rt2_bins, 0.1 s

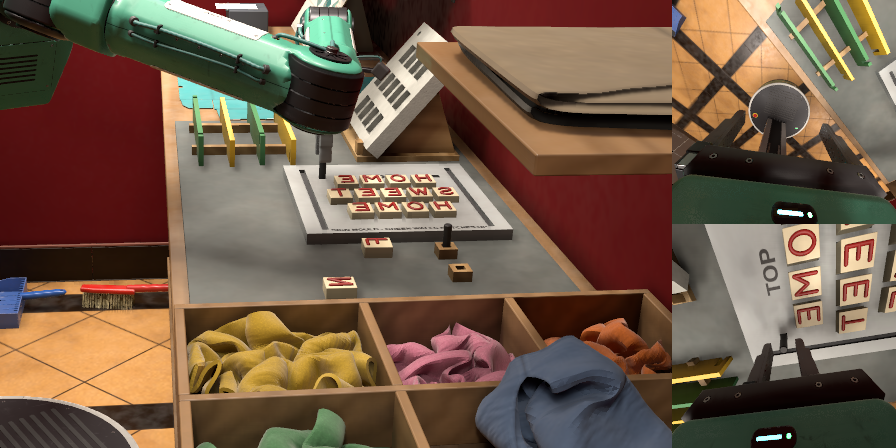R 532 -281 74, 0 0 -100, -48 -88 0, 34. L 359 83 284, 0 0 -100, 17 -99 0, 110. Base. Camera -551 -1678 636, 58 73 -37, 79 -61 4

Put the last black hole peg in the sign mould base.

0 127 117 135 128 128 137 177 128 128 128 128 128 128 0 128 128 128
